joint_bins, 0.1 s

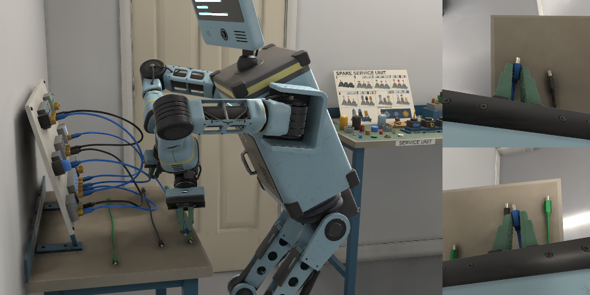R joints 128 30 -133 129 -109 95 2, 378 -277 72, 17 -62 -77, -98 -18 -7, 13. L joints 123 13 -132 123 -97 97 5, 343 220 51, 11 71 -70, 97 -23 -8, 13. Torso joints 416. Base. Camera 611 1815 674, -22 -95 -23, -97 22 1

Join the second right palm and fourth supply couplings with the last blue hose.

130 140 134 135 117 130 115 1 132 122 133 132 130 131 120 1 127 128 128 128
